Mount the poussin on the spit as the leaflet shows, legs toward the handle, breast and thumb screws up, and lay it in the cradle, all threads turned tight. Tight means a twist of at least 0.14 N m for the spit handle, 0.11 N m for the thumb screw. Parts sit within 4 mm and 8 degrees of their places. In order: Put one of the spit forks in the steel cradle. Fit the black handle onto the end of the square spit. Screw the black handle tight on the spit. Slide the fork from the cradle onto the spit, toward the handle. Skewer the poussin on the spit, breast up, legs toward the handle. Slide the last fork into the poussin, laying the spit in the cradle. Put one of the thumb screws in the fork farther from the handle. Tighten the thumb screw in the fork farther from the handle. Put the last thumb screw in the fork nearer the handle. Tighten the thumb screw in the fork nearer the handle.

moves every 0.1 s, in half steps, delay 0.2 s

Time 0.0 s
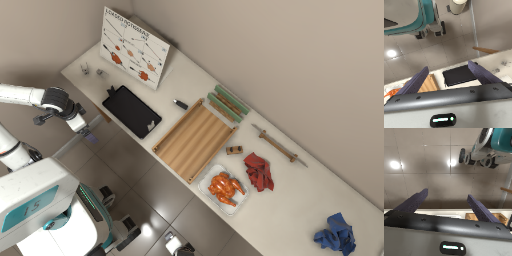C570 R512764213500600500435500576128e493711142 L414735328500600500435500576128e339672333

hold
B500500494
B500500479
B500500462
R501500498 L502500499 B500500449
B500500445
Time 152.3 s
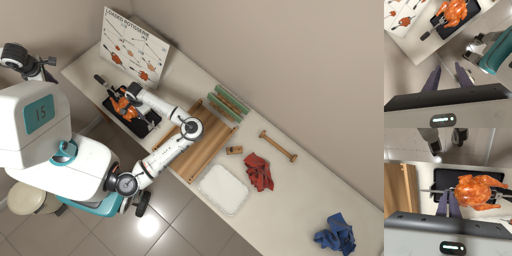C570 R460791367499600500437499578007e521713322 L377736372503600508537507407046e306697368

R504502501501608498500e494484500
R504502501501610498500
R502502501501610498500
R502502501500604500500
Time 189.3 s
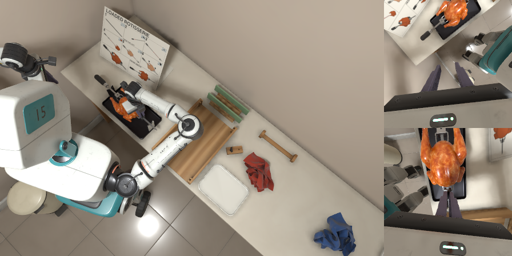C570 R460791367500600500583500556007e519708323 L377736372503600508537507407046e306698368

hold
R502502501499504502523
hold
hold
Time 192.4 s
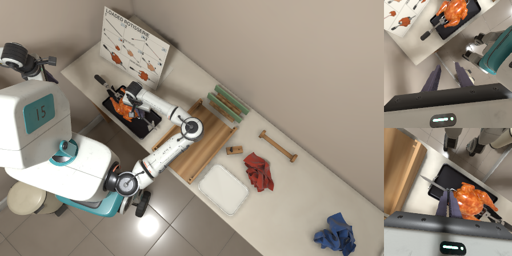C570 R460791367499600500402499520007e521715323 L377736372503600508537507407046e306697368

R500500500500430500500e500502500
R502500499500462500500
R503500497500488500500
R503500497
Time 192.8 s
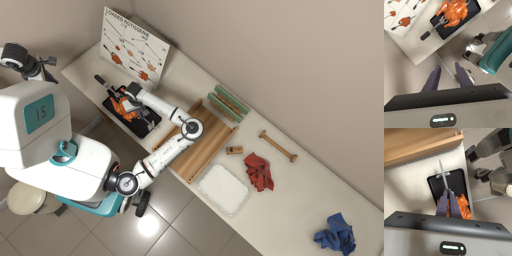C570 R460791367500600500413500451007e521717323 L378737372503600508537507407046e306698368

hold
hold
hold
R500500500498524499500
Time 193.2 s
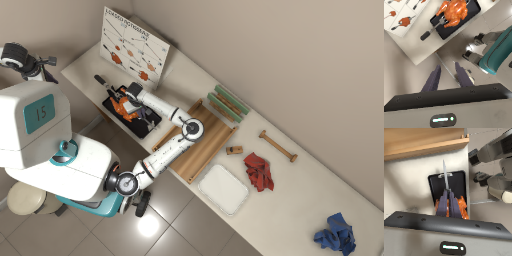C570 R461791367500600500416500446007e522717322 L378736372503600508537507407046e306698368

R500500500498554499500
R500500500500580500500
R500500500500598500500e501488496
R500500500499606502500
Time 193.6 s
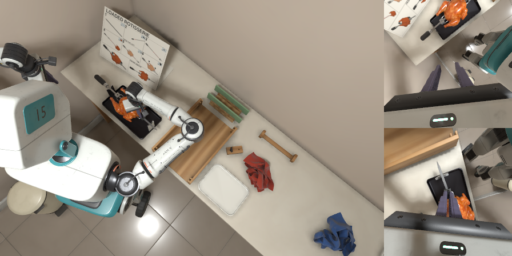C570 R461791367500600500404500471007e521717323 L377736372503600508537507407046e306698368

R498500499499608502500
R498500499500610500500
R498500499500610500500e496484499
R498500499499608502500
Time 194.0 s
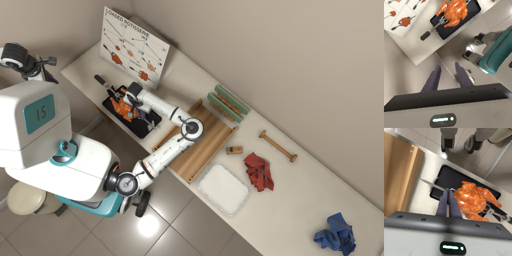C570 R461791367500600500413500549007e521715322 L378736372503600508537507407046e306697368

R498500499499608502500
R498500499499608502500
R498500501499606502500e496486499
R498500501500588500500
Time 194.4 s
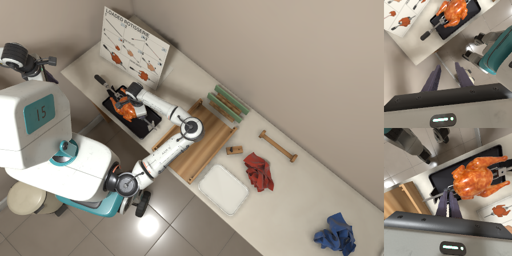C570 R461791366500600500478500598007e521712322 L378736372503600508537507407046e306698368

R498500501500566500500
R498500501499536502500
R499500502499512502500
hold
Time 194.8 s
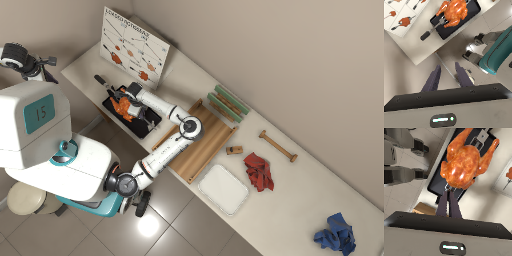C570 R461791366500600500536500593007e520710322 L378736372503600508537507407046e306697368

hold
R498500501502524501500
R498500501502546501500
R499500502500554500500
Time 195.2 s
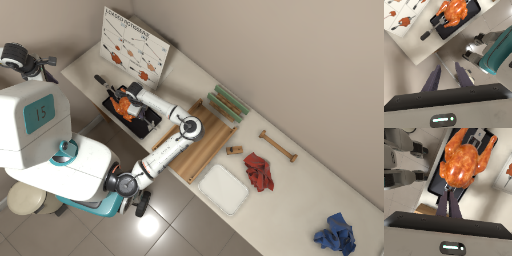C570 R461791366500600500540500592007e520710322 L378736372503600508537507407046e306697368

R499500502500552500500
R499500502500534500500
hold
hold
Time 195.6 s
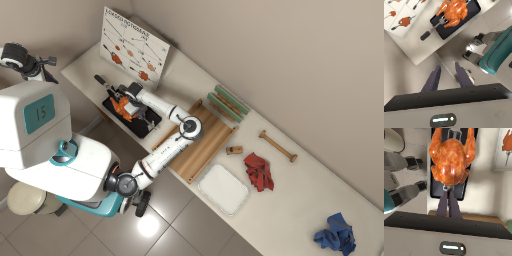C570 R461791366500600500570500571007e520709322 L378736372503600508537507407046e306697368

R497500503e496492501
R494500505
hold
R497500503
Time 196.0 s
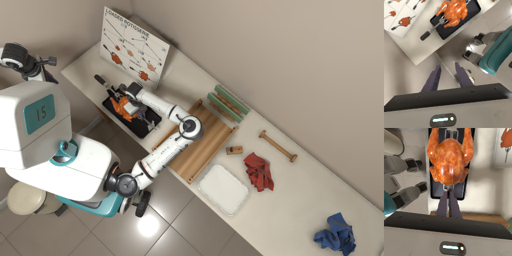C570 R461791367500600500572500569007e519708322 L378736372503600508537507407046e306698368

hold
hold
R499500502502510501500
R499500502502518501500
R499500502500516500500
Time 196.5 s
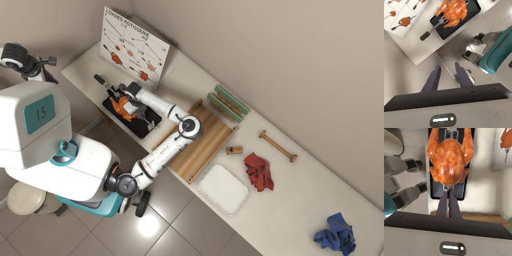C570 R461791367500600500572500569007e519708322 L378736372503600508537507407046e306698368

hold
hold
R499500502500502500523
hold
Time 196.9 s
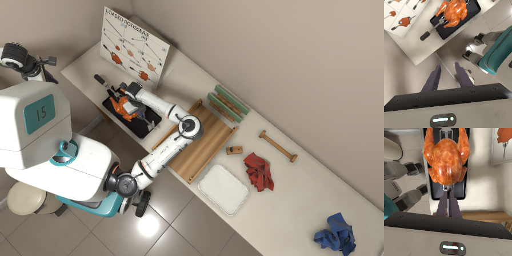C570 R460791367500600500578500563007e519708322 L378736372503600508537507407046e306698368

hold
hold
R499500502
hold
hold
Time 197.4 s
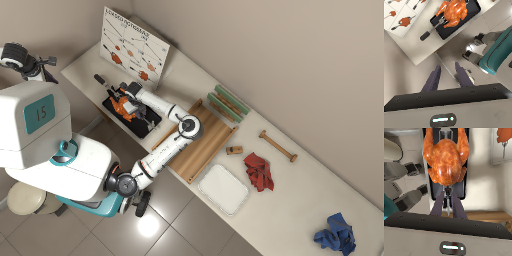C570 R460791367500600500578500562030e519708322 L377736372503600508537507407046e306698368

hold
R500480500
R505462497
R535462487500504500500
R569474478500508500500
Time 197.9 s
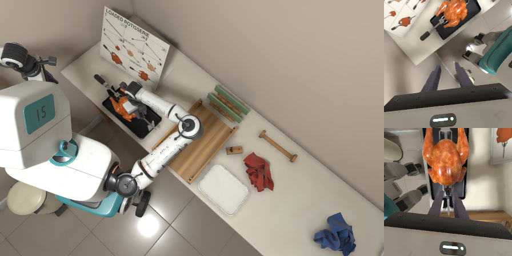C570 R460790367500600500578500562030e519707322 L378736372503600508537507407046e306698368

R591490472499512502500
R603504469500514500500e553516417
R606512466500514500500e545518415
R606512466498514499500
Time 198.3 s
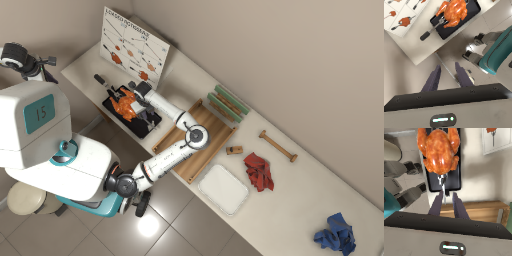C570 R473784363499600501582500558030e527707310 L378736372503600508537507407046e306698368

R605510468499514498500
R605510468501514498500
R605510468501514498500
R607510466499512498500
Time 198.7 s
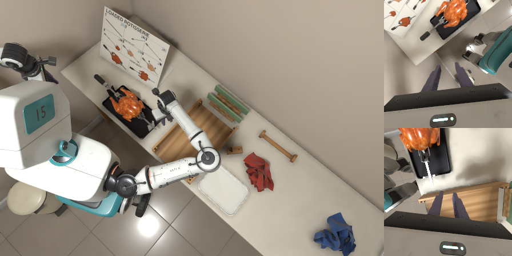C570 R497786355499600500587501548030e536713291 L378736372503600508537507407046e306698368

R606510466498512499500
R605510468498514499500
R605510468499514498500
R605510468501514498500
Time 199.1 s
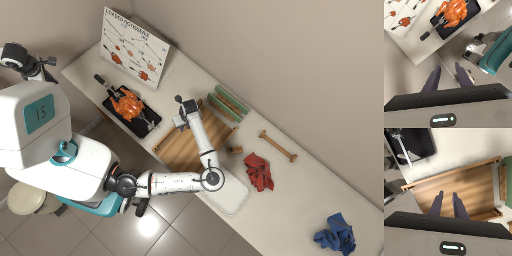C570 R520788348499600501592501540030e539720275 L377736372503600508537507407046e306698368

R605510468501514498500
R605510468499514498500
R604510470499514498500
R604510470501514498500e496500491
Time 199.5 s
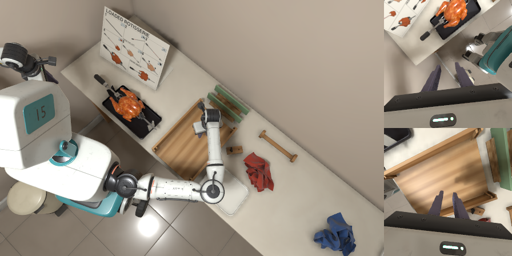C570 R543791340499600501596501529030e539725265 L377736372503600508537507407046e306698368

R605512468501514498500e499494498
R604512470501514498497
R593520473501512498500
R577530478499510498500
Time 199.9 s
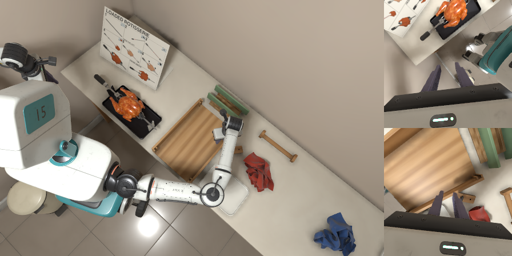C570 R567793333499600500598501519030e539726263 L377736372503600508537507407046e306698368

R545536490499506498497
R515536498
R499522502
hold
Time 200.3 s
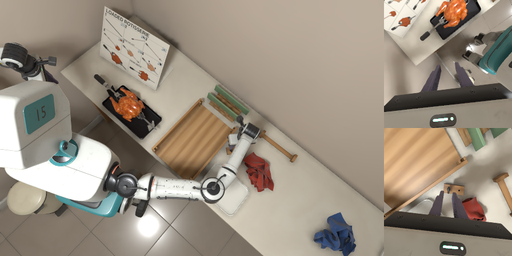C570 R583799328499600500599501511027e540726267 L378736372503600508537507407046e306698368

hold
hold
hold
hold
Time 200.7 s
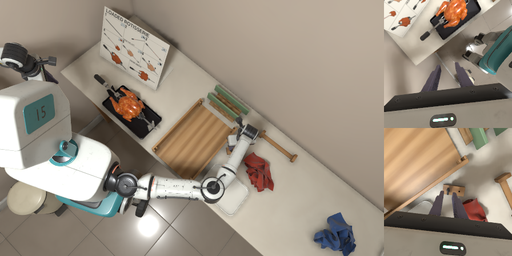C570 R583802328500600500599500511027e540726267 L377736372503600508537507407046e306697368

R500516500
R499530502
R499534502
R500530500
R500528500
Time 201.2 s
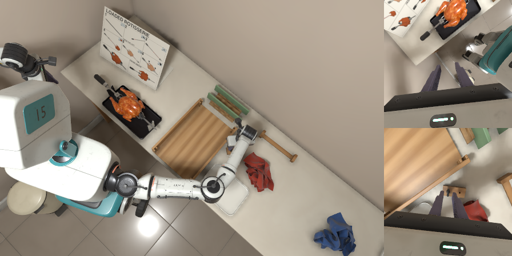C570 R583806328500600500599500511027e540727268 L378736372503600508537507407046e306698368

R500526500
R500516500
hold
hold
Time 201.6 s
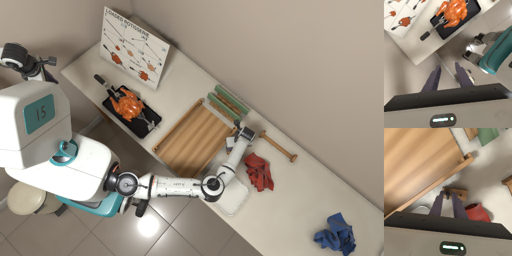C570 R583812328500600500599500511027e540728269 L378736372503600508537507407046e306697368

R500498500501500498473
hold
hold
hold
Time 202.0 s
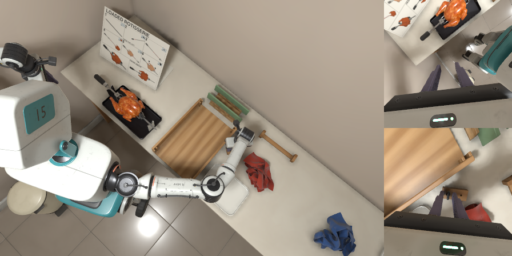C570 R583812328501600500599499511027e540728269 L377736372503600508537507407046e306697368

hold
hold
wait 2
R500482500
R499460502499498502500
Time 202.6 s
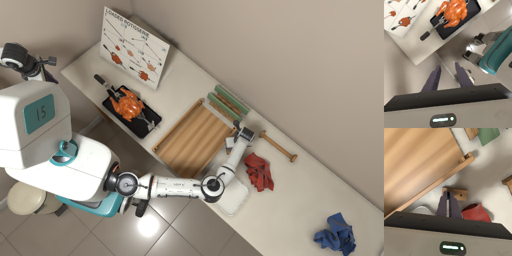C570 R583812328501600500599499511007e540728268 L377736372503600508537507407046e306698368

R493438502499492502500
R486422506500486500500
R467416513500468500500
R451414519498452499500
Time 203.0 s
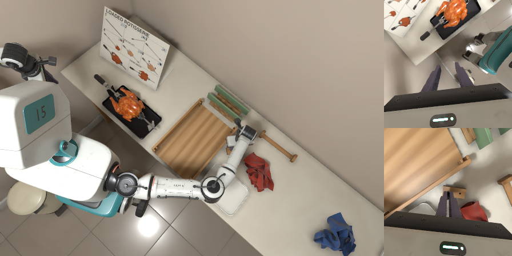C570 R582804329500600500599500514007e540727267 L378736372503600508537507407046e306697368

R443412523498444499500
R440414527499440502500
R433420529499438502500e499472516
R427428531499438502500
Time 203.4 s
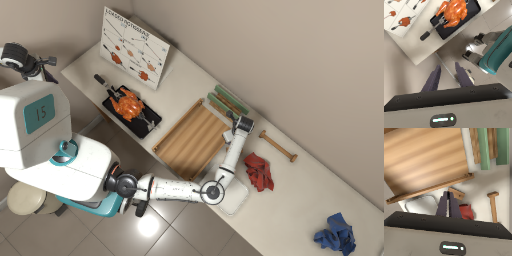C570 R573785332501600500589499545007e539724265 L377736372503600508537507407046e306697368

R419442535500436500500
R412456539499434502500
R405472541499436502500
R402486543499438502500
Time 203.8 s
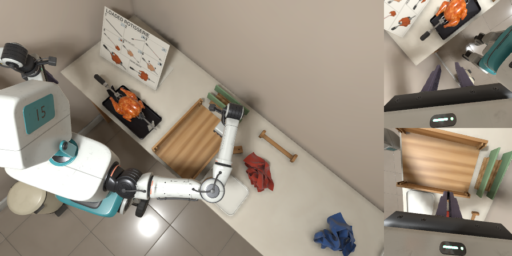C570 R557769339501600501558499581007e539719268 L377736372503600508537507407046e306697368

R400494542500440500500e494474534
R400498542500442500500
R400500542499442502500
R400502544499442502500
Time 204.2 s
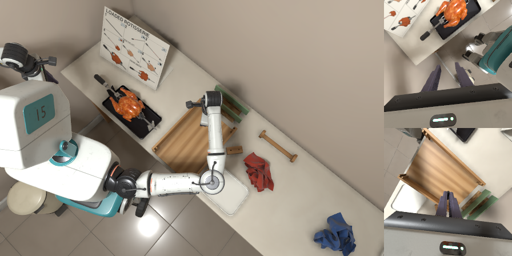C570 R536765349501600500513500599007e538714276 L378736372503600508537507407046e306697368

R400500544501442502500
R400500544501442502500e480474561
R402500543500440500500e475472566
R402500543500440500500e469478570
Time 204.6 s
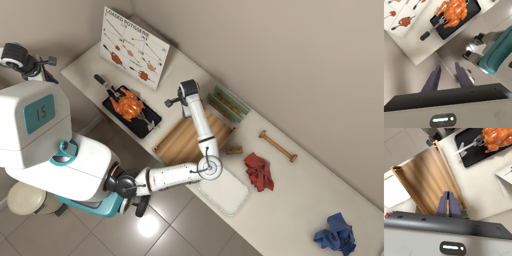C570 R513765359501600500468500595007e536709288 L378736372503600508537507407046e306697368

R400500544501442502500e465484571
R400500542501442502500e461486572
R402500543500442500500e454488574
R402500543500442500500e447490574
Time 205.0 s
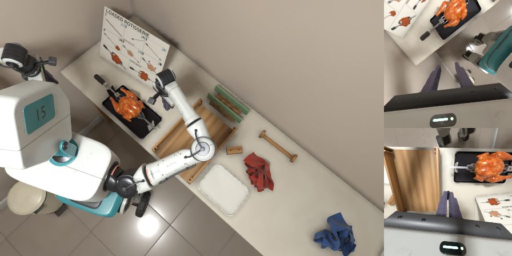C570 R491765368501600500429501571007e529704304 L377737372503600508537507407046e306698368

R400500544502442501500e444494571
R400500544501442502500e438498570
R402504543501440502500e433502566
R402512543500440500500e427508564
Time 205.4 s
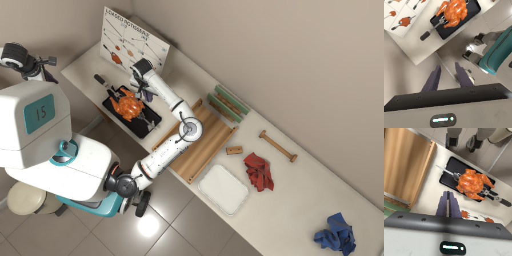C570 R469765378501600500406501533007e517702321 L377736372503600508537507407046e306697368

R404522543502440501500e426516562
R405534539502440501500e426522556
R410542539502440501500e425528549
R416550538502442501500e425532543
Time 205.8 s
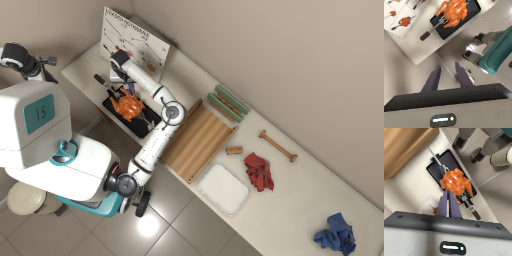C570 R447767388501600499401501487007e501703336 L377736372503600508537507407046e306697368

R428558533502450501500
R445560526502460501500
R471552514502478501500
R493540504
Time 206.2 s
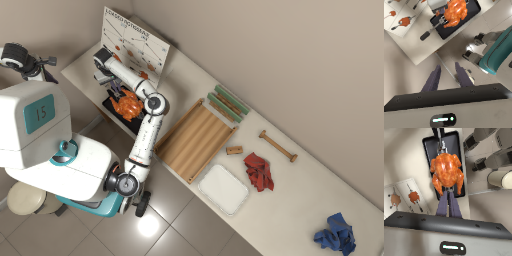C570 R429778396501600499416500447007e484711346 L377737372503600508537507407046e306698368

R502522501
hold
R500500500500500500500
hold
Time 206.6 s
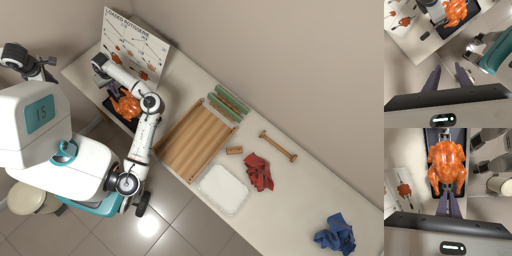C570 R425787397501600500421501438007e481716348 L378736372503600508537507407046e306698368

hold
R502504501500502500500
R504506501
R504510499500504500500
R504512499
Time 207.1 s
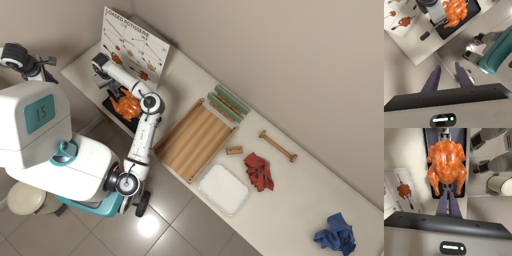C570 R425788397501600500421501439007e481716348 L377736372503600508537507407046e306698368

R502512501499502502500
R500510500
R500508500
R500508500
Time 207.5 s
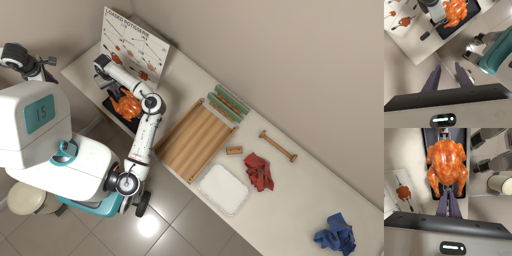C570 R426790397500600500420500441007e482717348 L377736372503600508537507407046e306698368

hold
hold
hold
R500504500500524500500
R498504499500554500500
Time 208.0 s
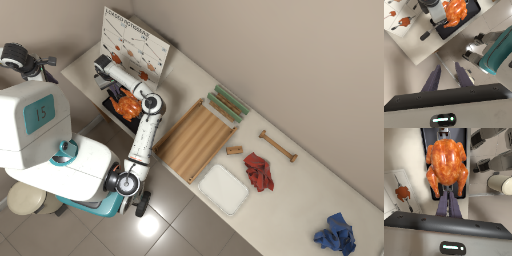C570 R426791397500600500420500441007e482718348 L377736372503600508537507407046e306698368

R498504499500580500500
R498504501500598500500
R498504501500606500500
R498504501500608500500e494484498
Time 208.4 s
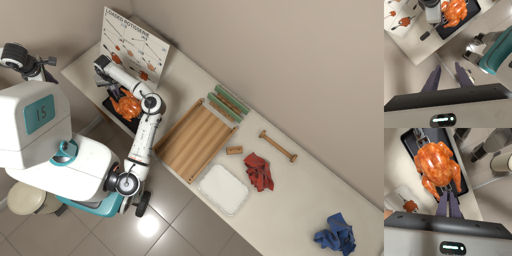C570 R426791397500600500402500482007e482717348 L377736372503600508537507407046e306698368

R498504501499608502500
R498504501499608502500
R499504504500608500500
R499504504500608500500
